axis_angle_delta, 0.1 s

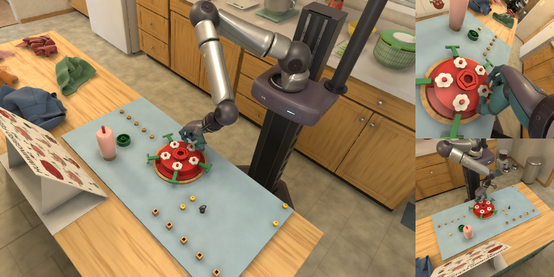R 429 -142 69, 9 3 -100, 0 -100 -3, 22, tips 17 21 107, 17 73 108, 6 44 74, -10 40 66, -21 39 59. Base. Camera 987 322 843, -58 -41 -71, -64 76 9

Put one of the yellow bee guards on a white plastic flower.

position: 5.1 3.7 0.4; rotation: -0.44 0.90 0.00 1.1; gripper: 1.8; thumb: 0.0 0.2 0.0; index: 0.0 -0.5 0.0; middle: 0.0 0.0 0.0; ring: 0.0 0.0 0.1; little: 0.1 0.0 0.0
base: 0.0 0.0 0.0
